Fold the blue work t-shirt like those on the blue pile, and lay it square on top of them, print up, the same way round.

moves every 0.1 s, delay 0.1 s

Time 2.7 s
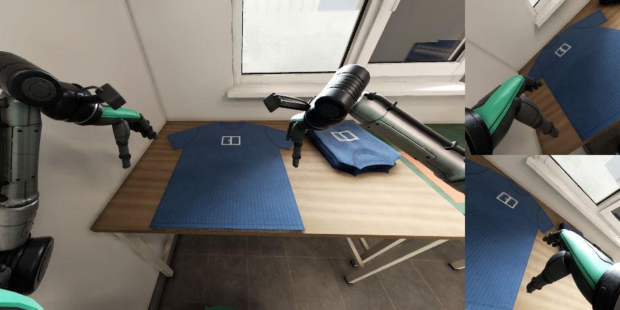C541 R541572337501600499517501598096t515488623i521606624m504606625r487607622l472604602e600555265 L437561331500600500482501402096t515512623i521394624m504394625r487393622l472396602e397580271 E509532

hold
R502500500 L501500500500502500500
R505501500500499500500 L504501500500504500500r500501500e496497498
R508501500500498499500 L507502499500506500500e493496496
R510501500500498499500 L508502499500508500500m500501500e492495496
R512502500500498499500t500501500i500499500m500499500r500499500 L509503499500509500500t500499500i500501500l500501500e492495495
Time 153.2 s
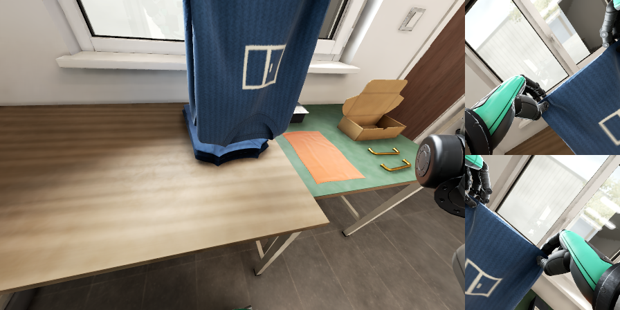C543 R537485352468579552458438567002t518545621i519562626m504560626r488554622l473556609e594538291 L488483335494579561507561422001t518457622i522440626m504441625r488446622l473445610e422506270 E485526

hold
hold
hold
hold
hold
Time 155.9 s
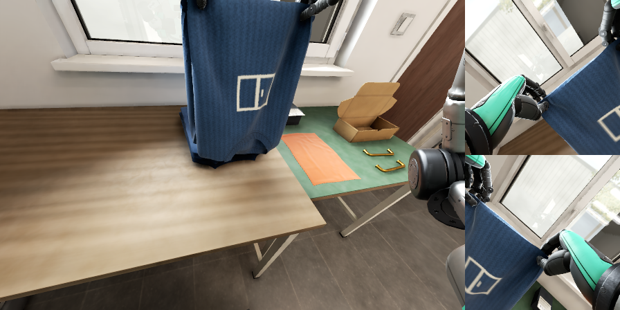C542 R535498355471584546456446571002t518544621i519562626m504560626r488554622l473556609e595543290 L486496339495584554508554416001t518457622i522440626m504442625r488446622l473445610e419510269 E484526

R495511514498500499500 L495511513498500499500
R494511514498500498500 L494511513498500500500
R494511514498500498500 L494512513498500500500
R495511514498500498500 L495512513497500499500
R496512514497501498500 L495513513497500499500
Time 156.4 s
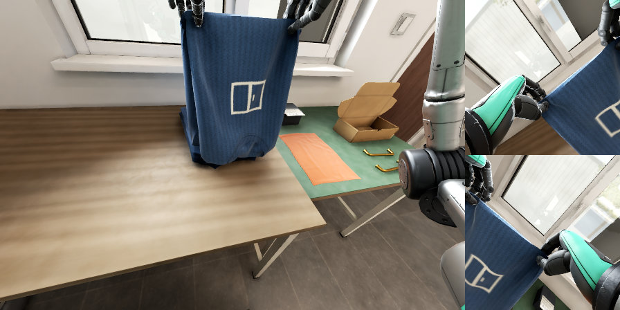C542 R532505363474587542454450573002t518544621i519562626m504560626r488554622l473556609e592544292 L483503346495587550509550414001t518457622i522440626m504442625r488446622l473445610e418514271 E484526

R495513513497500498500 L495512514496500500500
R494513513497500498500 L495513514496500500500
R495513514497500498500 L494513514496500500500
R495512514497501498500 L494513514497500499500
R494512514497500498500 L494512514497499499500e501502501
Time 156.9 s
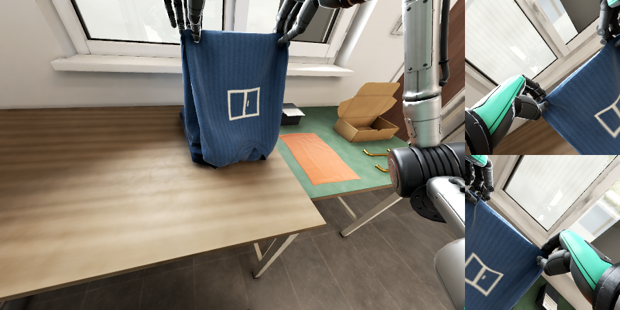C542 R530512369477590538453456576002t518544621i519562626m504560626r488554622l473556609e589545294 L481509353496590544508544411001t518457622i522440626m504442625r488446622l473445610e419517272 E484526

R494512514497500498500 L494513514496499499500
R495513515496500498500 L495512514496500500500
R495512514497500498500 L495512513496500500500m501508496
R495512513497500498500t501522489 L495512513497500500500
R495512512497500498500 L495513512497500499500
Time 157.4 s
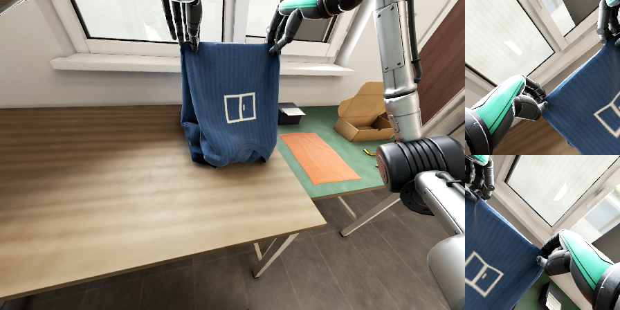C542 R528518376480593532451462578002t518544621i519562626m504560625r488554622l473556609e585544297 L479515360496593537509538408001t518457622i522440626m504442625r488446622l473445610e421518273 E484526

R495512513498500498500 L494512512497500499500
R495512512498500498500 L495511512497500500500
R496511512498501499500m500491496 L495511512497500500500
R497510511498501499500 L496511511
R496510511498500499500 L496511510498500499500
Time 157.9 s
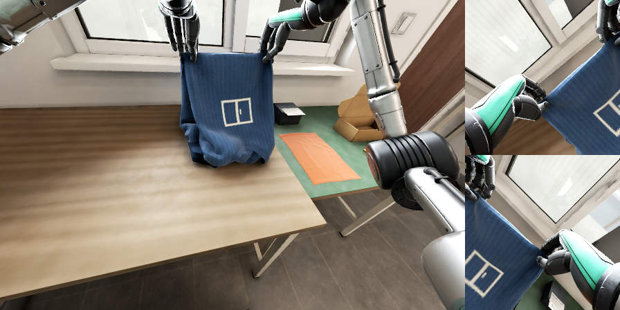C542 R526525383483595528450467581002t517544622i519562626m503560625r488554622l473556609e580544299 L477522366497595532509532406001t518457622i522440626m504442625r488446622l473445610e424521274 E484526

R495510510498500498500l500499500 L496510510498500500500
R496509510498500498500 L496509509498500500500
R497509509 L496509509498500500500
R497509509499500499500 L496509508498500499500
R497508508499500499500 L496508508498500500500
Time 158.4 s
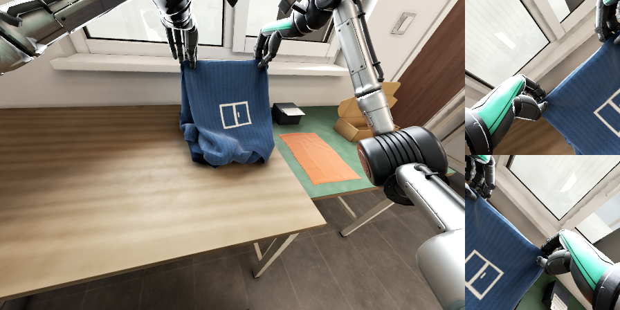C542 R524529388485596525449471581002t517544622i519562626m503559625r488554622l473555609e577543300 L475527371497596528509529405001t518457622i522440626m504442625r488446622l473445610e426522275 E484526

R497507508498500499500 L497507507498500500500
R497506507 L497507507
R498506506499500499500 L498506506499500500500
R498506505499500499500 L497506506499499500500
R498505505499500499500 L498505505
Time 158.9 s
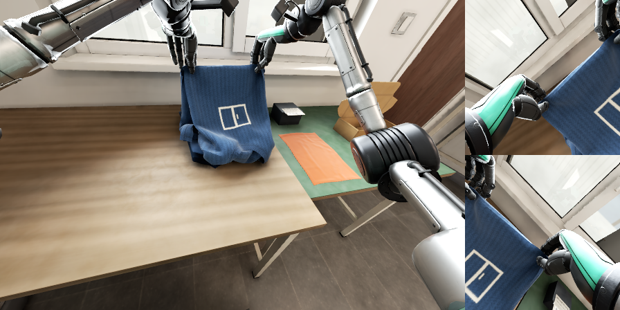C542 R523533391486597522449474582002t517544622i519562626m503559625r488554622l473555609e574543301 L474531375497597526509526404001t518457622i522440626m504442625r488446622l473445610e428523276 E484526

R498505505 L498504504499500500500
R499504504 L498503503
R499502502499501500500 L499501502
R500500500
R500498499500500500500
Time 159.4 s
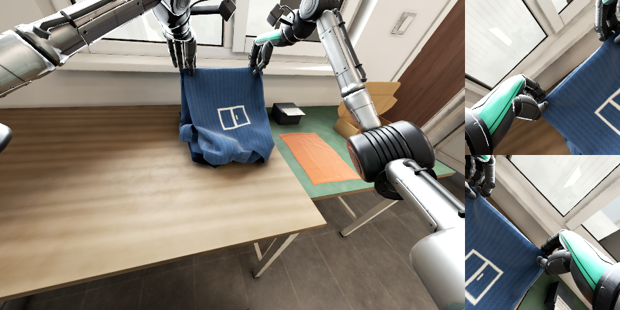C542 R522535393487597520449476583002t517544622i519562626m503559625r488554622l473555609e572542302 L473533377498597524509524403001t518457622i522440626m504442625r488446622l473445610e430524276 E484526

hold
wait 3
R501500498 L500499498 B501500500
R501500496 L501499496 B503500500
R501499495 L501500495 B505500500
R502500495 L501500494 B507500500
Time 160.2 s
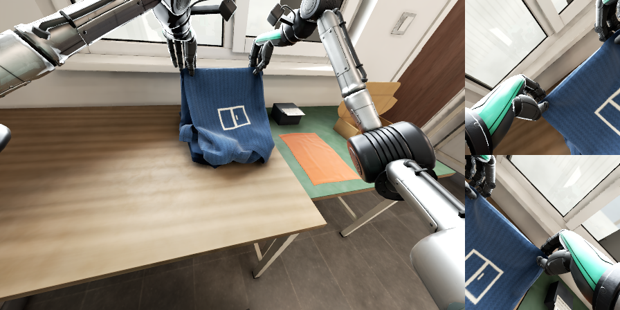C542 R522535393487597521449475582002t517544622i519562626m503559625r488554622l473555609e572543302 L473533376497597525510525404001t518457622i522440626m504442625r488446622l473445610e429524276 E484526

R503500493 L502500492 B508500500
R503499490 L503499491e493498498 B510500499
R503499488 L503500489 B511501499
R504499488 L504499488499500499500 B512501500
R503500488 L504501487 B513501500
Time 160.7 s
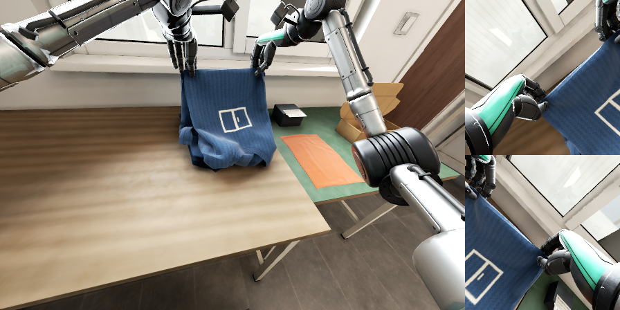C542 R523535388487597521449475582002t517544622i519562626m503559625r488553622l473555609e575545301 L474533372497597525510525404001t518457622i522440626m504442625r488446622l473445610e426524276 E484526

R503499486 L504499485 B515500500
R505500485 L505499485 B516501499
R505500484 L505500485 B517501500
R505500484e514502493 L504500484 B517501499
R504499483 L504499482 B518500500
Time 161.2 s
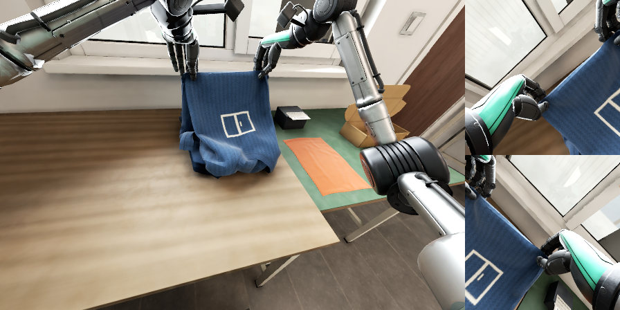C542 R525535381487597521449475582002t517544622i519562626m503559625r488553622l473555609e580548298 L476533365498597524510524403001t518457622i522440626m504442625r488446622l473445610e422525274 E484526

R505499483 L505499482 B518501499
R505500482 L506500483 B518501500
R505500484 L505500484 B518501499
R504499483 L504499483 B518500500
R505499484 L506499483 B517501499
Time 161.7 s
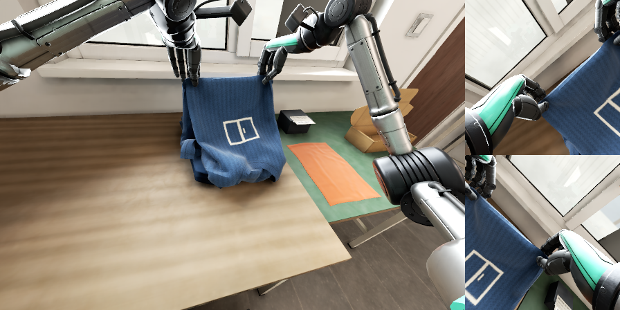C542 R527536373487597521449475582002t517544622i519562626m503559625r488553622l473555609e587550294 L478533356498597524510524403001t518457622i522440626m504442625r488446622l473445610e419526273 E484526

R505500484 L505500484 B516501500
R505499484500499499500 L505499485 B516501500
R503499485 L503499486e496497498 B515500500
R504499488 L504500487 B514501499
R504500488 L504499488 B512501499
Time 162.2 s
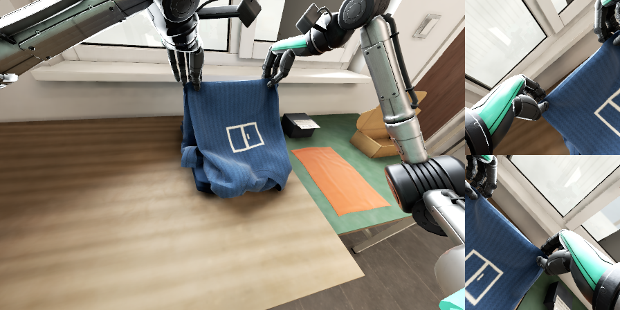C542 R529536366487597521448475582002t517544622i519562626m503559625r488553622l473555609e592551291 L480533349498597524510524404001t518457622i522440626m504442625r488446622l473445610e416527272 E484526

R503499489 L504498488 B511501500
R502499490 L502499490500499500500 B510500500
R503499492 L502499492 B509500500
R503500494 L502500494 B506500500
R502499495 L502500495 B504500500
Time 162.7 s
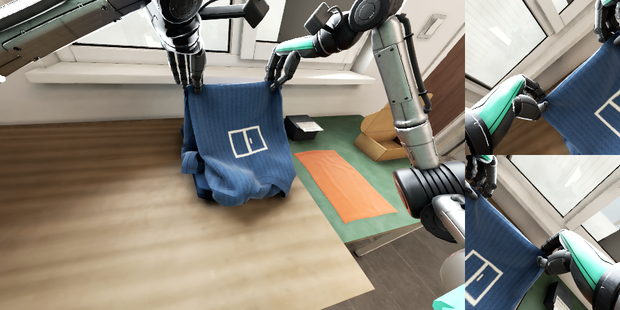C542 R530536361487597521448476582002t517544622i519562626m503559625r488553622l473555609e595552289 L482533344497597524511524404001t518457622i522440626m504442625r488446622l473445610e415526272 E484526

B503500500
hold
R500500500
hold
hold
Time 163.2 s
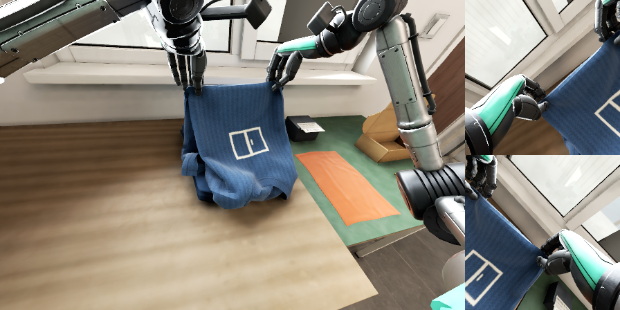C542 R531536359487597521448476582002t517544622i519562626m503559625r488553622l473555609e596552288 L482533342497597524511524404001t518457622i522440626m504442625r488446622l473445610e415527272 E484526

hold
hold
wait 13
R499502502 L499502502
R498505504 L498505504499500500500
R497508507499500499500 L497508507
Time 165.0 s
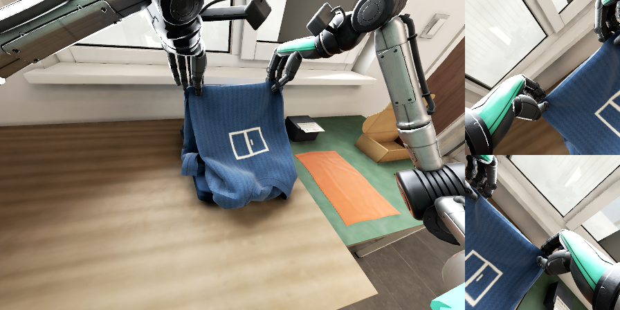C542 R531536360487597521448476582002t517544622i519562626m503559625r488553622l473555609e595552288 L482534343497597524511524404001t518457622i522440626m504442625r488446622l473445610e415527272 E484526

R497509508 L497509508499500500500
R497509509498500499500 L496510509499500500500
R497510510 L496510509498500500500
R496511511499500499500 L496511511
R495513512499500499500 L495512512498500499500
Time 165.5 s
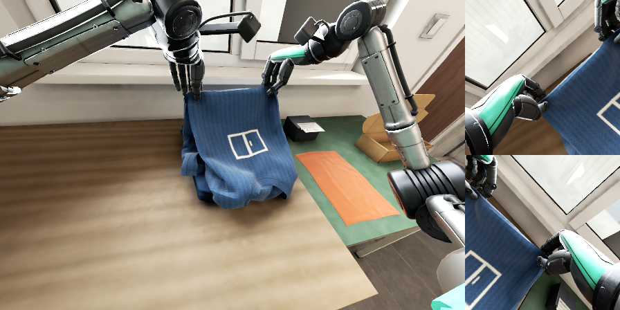C542 R529542365489598518448479582002t517544622i519562626m503559625r488553622l473555609e593553290 L480539348497598521511521403001t518457622i522440626m504442625r488446622l473445610e416529272 E484526

R495513513498501499500 L495513512498500499500
R495513513498501499500 L495513513498500500500
R495514513498500499500 L494514513498500500500
R495514514499500499500 L494515514498500500500
R494515515499500498500 L494515514498500500500
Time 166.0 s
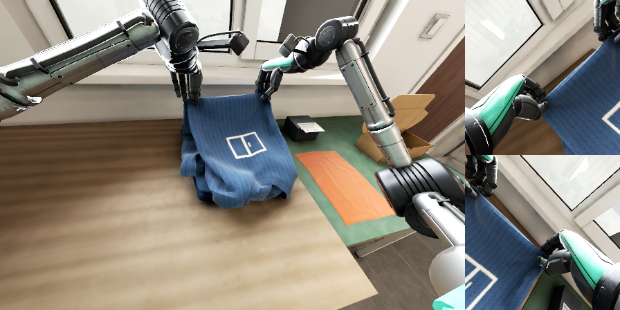C542 R527548371490598515448482583002t517544622i519562626m503559625r488553622l473555609e589554292 L478546354498598517511517402001t518457622i522440626m504442625r488446622l473445610e417532273 E484526

R494515515498500498500 L494515515498500500500
R494515515498500499500 L493514515498500500500
R495514515498501499500 L494515515498500499500
R494515515498501499500 L494515514498500499500
R494515516498500498500 L494515515498500500500
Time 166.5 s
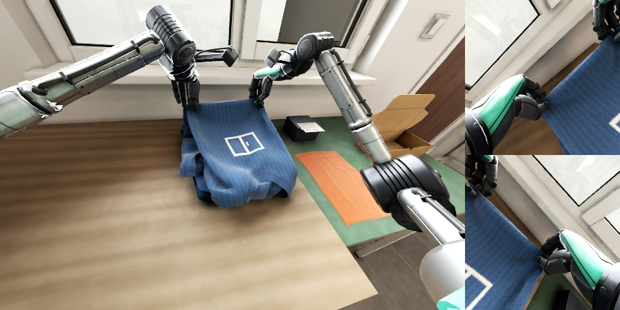C542 R524556378493599511448487584002t517544622i519562626m503559625r488553622l473555609e584555295 L475554362499599513511513401001t518457622i522440626m504442625r488446622l473445610e419535274 E484526

R494516515498500498500 L494515515497500500500
R495514515 L494515515e508500503
R495514515499500499500 L494514514498500500500
R494513514498500499500 L494513514498500500500
R494513514498500498500 L494512514498500500500
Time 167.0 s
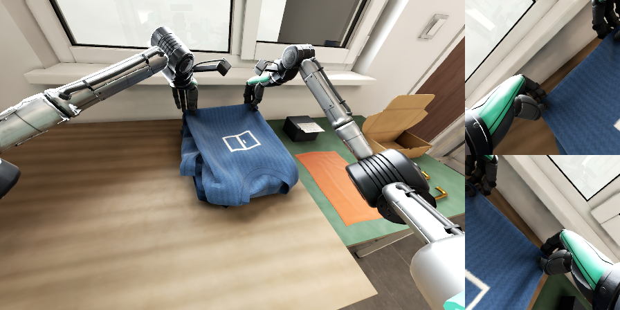C542 R522564386495600508447491584002t517544622i519562626m503559625r488553622l473555609e577555298 L473561369499600508510509401001t518457622i522440626m504442625r488446622l473445610e423536275 E484526

R495512514498500498500 L494512513498499500500
R495511513 L495510512498500500500
R496509512499500499500 L495510512498500499500
R496508511499500499500 L495508511
R496508511499501499500 L495507510499500500500
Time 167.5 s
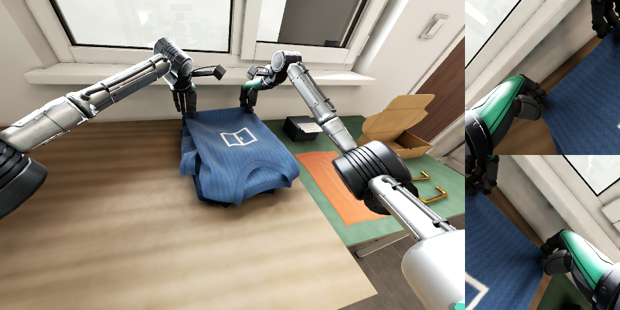C542 R519569393498600504447495584002t517544622i519562626m503559625r488553622l473555609e570553301 L470567376500600504510504401001t518457622i522440625m504442625r488446622l473445610e429537277 E484526

R496507510499501499500 L495506510499500500500
R496506509499500499500 L496506509498500500500
R497505508499500499500 L497505508
R497505507499500499500 L497504508499499500500
R498504507 L497503507e512492502
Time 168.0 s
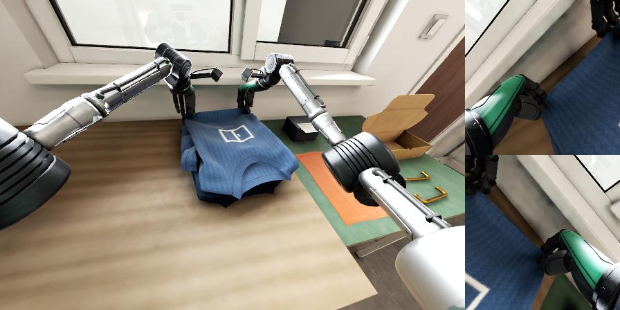C542 R518573397499600502447498585002t517544622i519562626m503559625r488553622l473555609e563550303 L469571380500600501510501401001t518457622i522440626m504442625r488446622l473445610e436536278 E484526

R497503506 L497503506e510492502
R498502505500500500500 L497502505500500501500e510493501
R498503504499500499500 L497502504499500500500e510496501
Le507497501
hold
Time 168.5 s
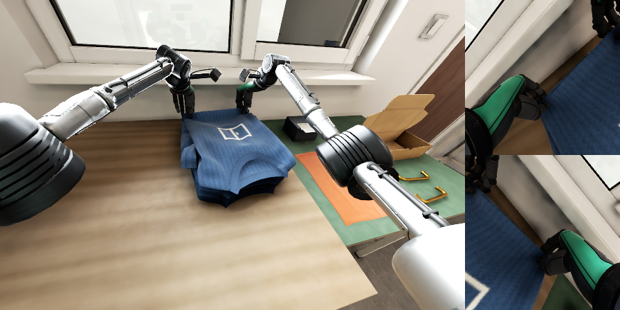C542 R517574400500600500447500585002t517544622i519562626m503559625r488553622l473555609e559547304 L468572383500600500511500401001t518457622i522440626m504442625r488446622l473445610e442532279 E484526

hold
hold
hold
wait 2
R500502500 L500501500
R500504501501500501500 L499503501501500501500
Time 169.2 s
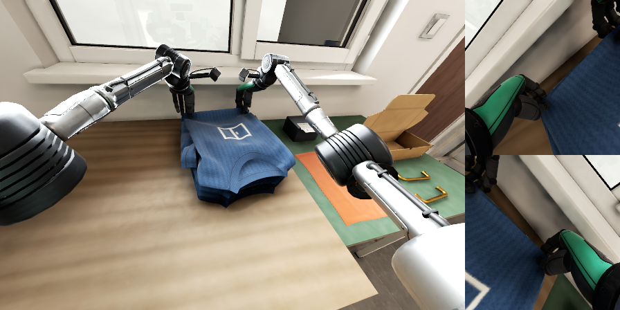C542 R517574400500600500447500585002t517544622i519562626m503559625r488553622l473555609e558546304 L468572383500600500511500401001t518457622i522440626m504442625r488446622l473445610e443532279 E484526

R500505501 L499505501
R500504501t501521490i501481493 L499505501501500500500t501478490i498517494m500508497
R500502501501500500500t500517492i501482494m501493497 L499503501501500500500t500481492i498515495m500507498
R500502501501500501500t500516493i501483494 L499502501502500500500t500483493i499514495m500506498e494499500
R500502502501500501500t499511496i500486496m501494498r500501500l500502500 L499501501t500488495i500511496m501505498r500499500l499499500e495498500
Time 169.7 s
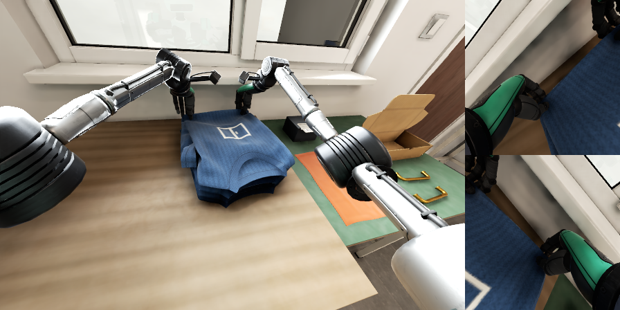C542 R516576401500600501447498585002t518544622i520562626m503559625r488553622l473555609e559548304 L468574384500600501511501401001t517457623i521440626m504442625r488446622l473445610e442533279 E484526

R499501502501500501500t497499500i500494498m500498499r500505500l500506500 L499500501t499499499i500505498m500501499r500496500l499496500
Rt497491502i500498499m500501500r500507500 L499501502501500500500t498508501i500500499m500498499r500493500l500495499
R499501502501500501500t496490502l500506500 L499500503t497508502m500499500r500495500l500494500
R500501503t496488502i500502499m500504500r500506500l500506500 L499500502502500500500t497511501i500497500m500495500r500494500l500493500
R500501502502500501500t496490502m500503500r500503500l500504500 L499499502t497509501m500497500l500495500
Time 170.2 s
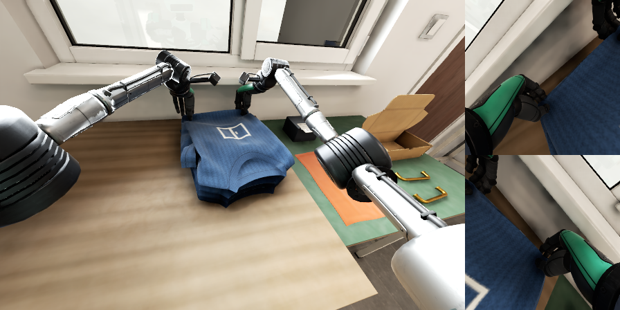C542 R516576401498600503447496585008t517538623i521560626m504560626r488559622l473561609e559548304 L467574385500600503511503401008t517463624i521440625m504440625r488441622l473440609e441533279 E484526

R500500502t496487501i500506500m500505500r500505500l500505500 L499500502502500501500t498511500i500494500m500495500r500495500l500495500
R500501502i500503500m500502500r500502500l500502500 L500500502i500498500m500498500r500498500l500498500
R500501502501500501500t497486500i500504500m500504499r500505500l500505500 L500499502501500500500t499509500i500496500m500495500r500495500l500495500
R500501502m500502500r500503500l500503500 L499499502501500500500m500497500
R500501502501500501500t498487500i500505500m500505500r500506500l500506500 L499499502502500500500t499508500i500495500m500495500r500494500l500495500
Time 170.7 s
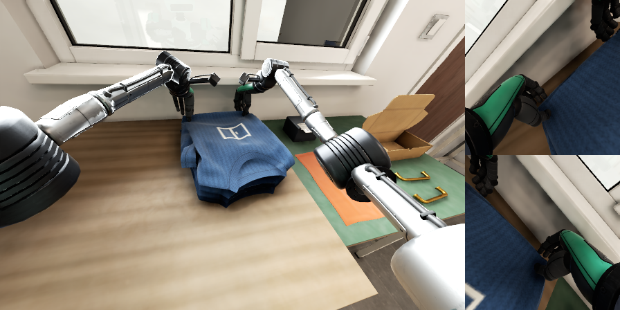C542 R516576403497600505447494584023t515527624i521565625m504565625r488565622l473567609e559548304 L467574386499600506511506401025t514475624i521435625m504435625r488435622l473433609e441533279 E484526

R500500503501500501500t498488500 L499499503l500496500
R500501503502500501500t498488500i500504500m500505500r500505500l500505500 L499499503502500500500t500506499i500496500m500496500r500496500l500496500
R500500503t498489500i500504500m500505500r500504500l500504500 L500499503t500505499i500496500m500496500r500497500l500496500
R500499502502500501500 L499498502502500501500r500497500l500497500
R500498503502500501500t498492500i500504500m500503500r500503500l500503500 L499496503503500501500t500503500i500496500m500496500r500496500l500496500
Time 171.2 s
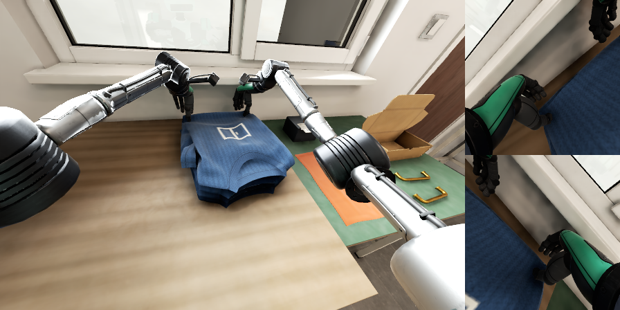C542 R515576404495600508447491584040t515517623i521571625m504572625r488572622l473574609e558548304 L466574387499600509511509401040t515483624i521429625m504429625r488428622l473426609e441533279 E484526

R500496503502500501500t498495501 L499494503
R499494503502500501500t499496501i500503500m500503500r500503500l500503500 L499494503503500500500t500502501i500497500m500497500r500497500l500497500
R499492502503500502500t499498501 L499492503t500498501
R499492502i500502500m500503500r500503500l500503500 L499492502503500500500i500498500m500498500r500498500l500498500
R500491501502500501500t500501500 L500491501
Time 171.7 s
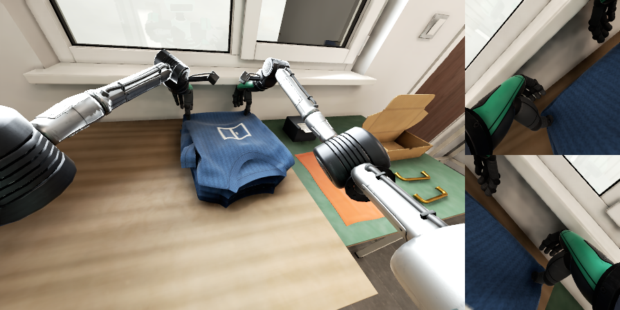C542 R515573406493599512447486584052t514510625i521576625m504576625r488576622l473578610e559548304 L466571389499599513511513401047t515486624i521424625m504424625r488423622l473421609e440533278 E484526

R500489501502500501500t501502500i500499500m500499500r500500499l500499500 L499491500502500500500
R500485500t502509499i500496500m500497499r500495500l500493500 L500489498i500499500m500499500r500499500
R501482499t502511499i500495500m501496499 L501489496l500499500
R502478497t501503500i500503500m500502500r499506500l500503500 L501488494
R502477495r499511500 L501488493t500501500i500499500m500499500r500499500
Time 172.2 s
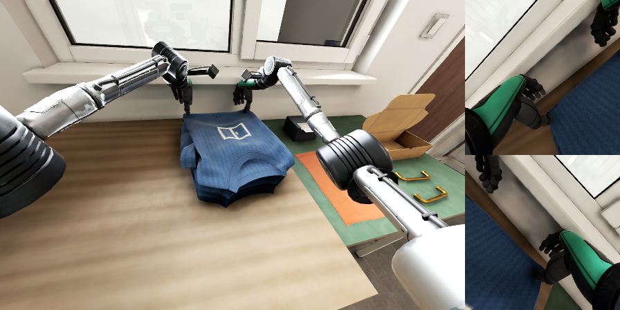C542 R515571405492599513448485584043t515517624i521574625m504575625r488569622l472574610e560549303 L466566389498599516511516402047t515484624i521422625m504422625r488422622l473420609e437531278 E484526

R503477494m500506501r499513500 L502486492
R503475493m500505500r499512499l500503499 L503485490l500499500
R504473491m500505500r498511499 L503484488
R504472489t500499500m500505500r498512499l500501500 L503483486r500499500
R506475487r498510499 L503483485e486490496
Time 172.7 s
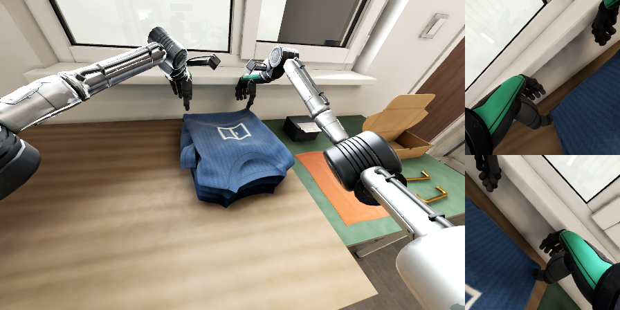C542 R517563401492599513448485584048t515516625i521578625m504578625r488577621l472581609e564549303 L467559384498599516511516402048t515485624i521422625m504421625r488421622l473419609e431529277 E484526

R507481486t500499500i500501500m500499500r500501500 L503483485t500501500i500499500m500499500
R509480485r501496501 L505480484
R508480484r501494501e515497498 L505480483
R505486489 L503486488
R502494495
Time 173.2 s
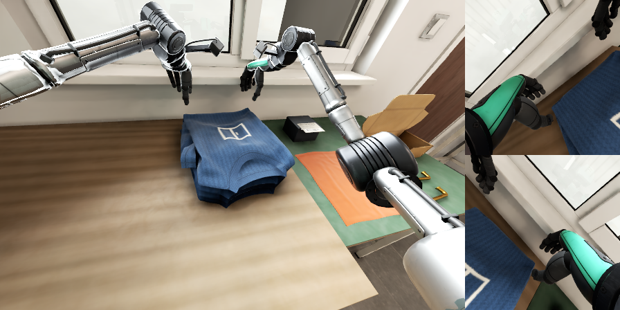C542 R520552394492599514448484584050t515515624i521579625m504580625r487582621l472581609e571548302 L468550376498599516511516402050t515486624i521421625m504421625r487420622l473419609e425524275 E484526

hold
hold
hold
Lt505498500i500496500m500499500
Lt530483498i501481498m500488502r500495500l499499500
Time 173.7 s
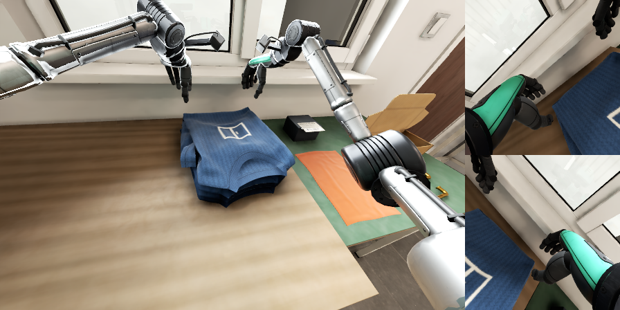C542 R521551393492599513448484584050t515515624i521579625m504580625r487580622l472581609e572547301 L469548375498599516511516402050t515486624i521421625m504421625r487420622l473419609e424524275 E484526

Lt550460486i503458490m500462499r499483500l497492498
Lt549440469i505446476m500441488r497460494l493479493
Lt521431456i504457475m501443477r496447482l490470485
Lt489443460m501464478r496459481l491471481
Lt483467477i501491491r498479487l494480485
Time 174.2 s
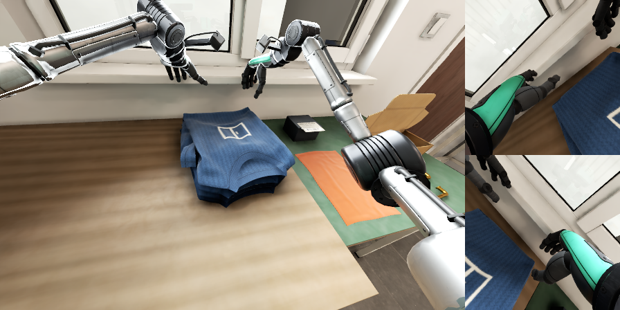C542 R521551393492599513448484584050t515515624i521579625m504580625r487580622l472581609e572547301 L469548375498599516511516402043t574418589i526363603m504357612r484373612l465394600e424524275 E484526

Lt489488492i501496496m500494494r499490491l497489491
Lt496497498m500497497r499493493l499494494
R500499498t500499500r500501500l500501500 L498499497500501500500
R501498496 L495500493500503500500l500498498
R503497494t500498500i500501500m500501500l500502500 L492500489500505500500r500499499
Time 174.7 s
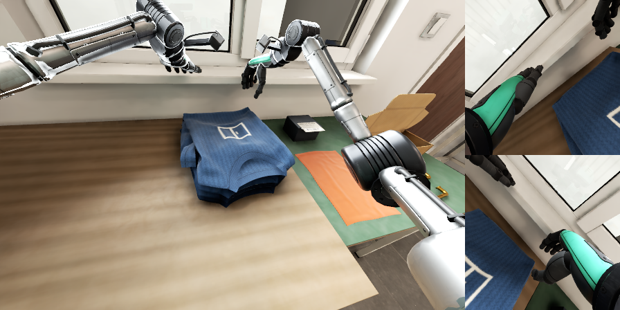C542 R521551393492599513448484584050t515514624i521579625m504580625r487580622l472582609e572547301 L468548375498599516510516402030t556396574i527356597m504347602r482356598l461379587e424524275 E484526

R504496493r500501500 L491500485499506500500
R505495492500501500500t500498500i500502500m500502500r500502500l500502500 L489500483499507500500
R504495490 L487501481499508500500l499499498
R505495489t500498500i500503500m500502500r500502500l500502500 L486501480500509500500
R505495489m500502500 L485501478500510499500e471504483
